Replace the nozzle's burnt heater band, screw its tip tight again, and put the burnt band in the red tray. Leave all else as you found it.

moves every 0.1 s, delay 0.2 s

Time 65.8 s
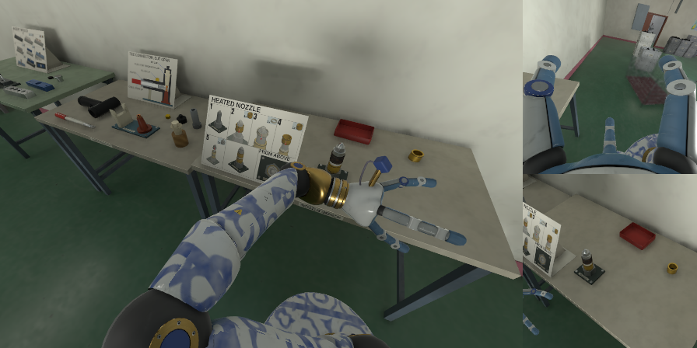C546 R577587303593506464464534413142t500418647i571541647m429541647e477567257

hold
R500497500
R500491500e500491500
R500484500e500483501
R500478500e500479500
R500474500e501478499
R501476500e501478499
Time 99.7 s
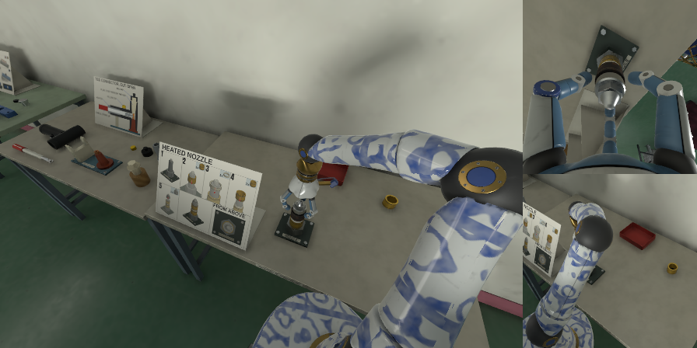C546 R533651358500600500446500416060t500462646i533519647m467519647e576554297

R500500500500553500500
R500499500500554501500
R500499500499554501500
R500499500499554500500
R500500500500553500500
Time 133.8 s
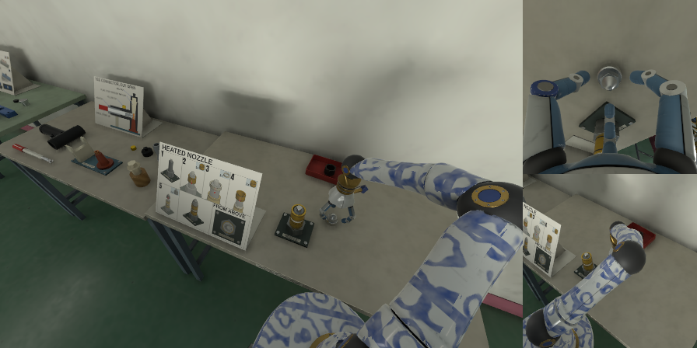C546 R571678367500600500480500402066t500459646i535521646m465520646e598575302

R499512500t500503501i498498501m503498501
R500507500t500501502i500500502m501500502
Rt500504501
R500499499500499500500t500505500i496498500m504498500
Rt500506500i496498500m504497500
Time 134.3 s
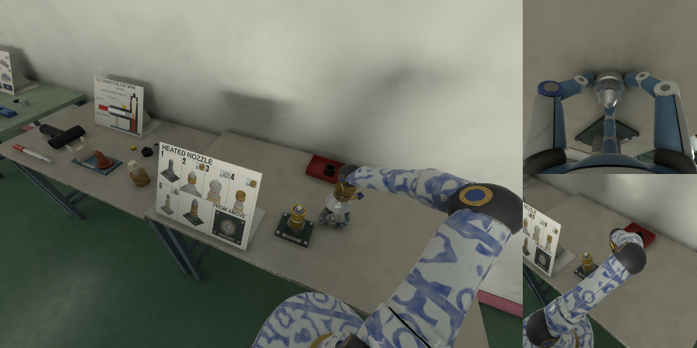C546 R571686367500600500481500402049t500467647i528516646m473516646e598579304

Rt500501499i496498500m504497500
R500500500t500508497i492495497m508495497
Rt500521491i477486488m523486487
Rt500532484i464479476m535479475
Rt500534481i462478472m538478471
Rt500533482
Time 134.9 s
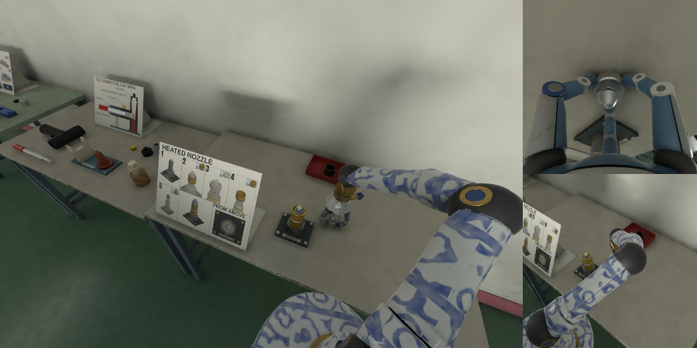C546 R571686367500600500481500402040t500471646i524514646m477514646e598579304

hold
hold
R500498500
hold
R500498500
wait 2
R500485500
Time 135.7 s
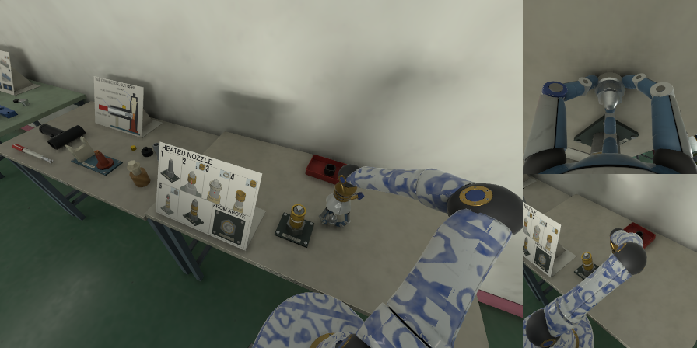C546 R571685367500600500481500402039t500472646i523515646m478514646e598579304

R498471500500499500500
R491462497500494500500e497483488
R482456495500489500500e495481487
R477454494500486500500
R474454493500484500500
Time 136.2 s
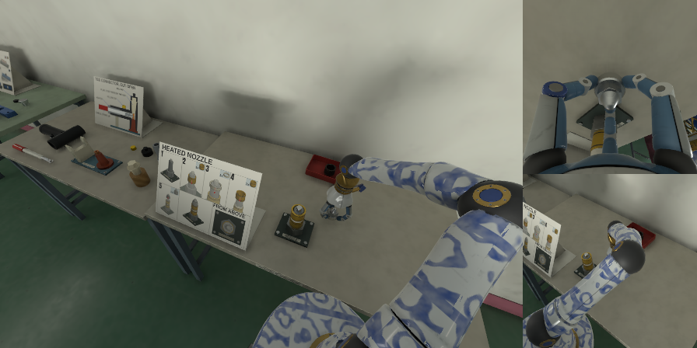C546 R569675367500600500485500401039t500472646i523515646m478514646e597574301

R474455493499483500500
R474455493499483501500
R473454493499483501500
R473455493500483500500
R472463493500482500500
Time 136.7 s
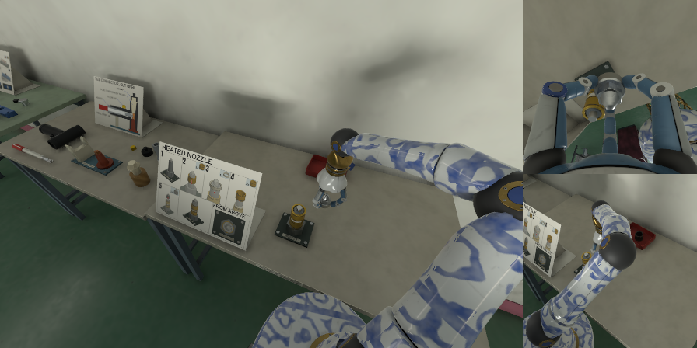C546 R554647363500600500518500402039t500472646i523515646m478514646e592562294

R472474493499482500500
R472497493499483501500
R474518493500484501500t500532483i463476472e501510515
R480523495500487500500e501511515
R487519497500492500500
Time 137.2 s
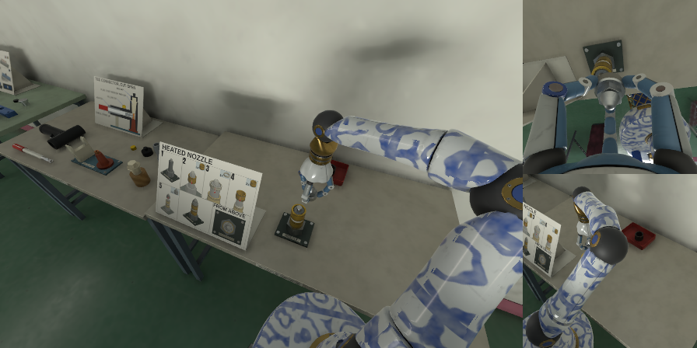C546 R539636359500600500550500413039t500472646i523515646m478514646e587558294

R493510498500496500500
R497503499500498501500
hold
hold
hold
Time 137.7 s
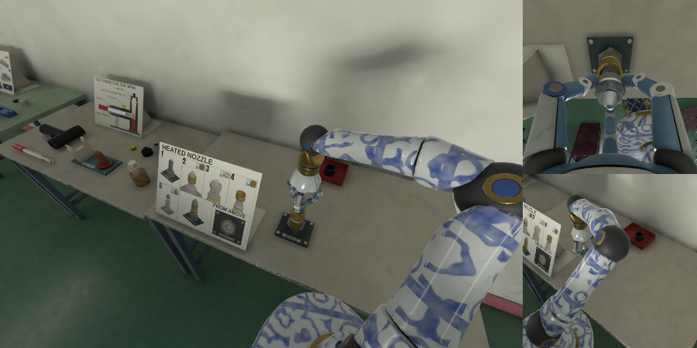C546 R533644357500600500559500420039t500472646i524514646m478514646e587562299

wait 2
R500505500500499500500
R499512500500498500500
R499512500500498500500
R500508500
R500506500
